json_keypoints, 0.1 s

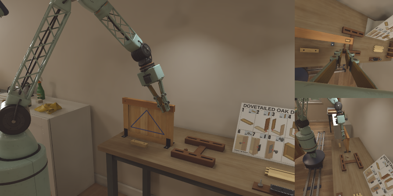R 620 -488 257, 10 -40 -91, -1 -91 41, 14. Base. Camera -594 -1089 673, 83 49 -26, 51 -86 0
{"arm": {"points": [607.2, -439.4, 365.9, 619.9, -472.3, 249.9, 619.6, -503.7, 263.9]}, "base": [0.0, 0.0, 0.000]}

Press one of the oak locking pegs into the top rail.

{"arm": {"points": [615.9, -440.1, 365.8, 629.8, -479.4, 252.8, 629.7, -497.7, 261.0]}}
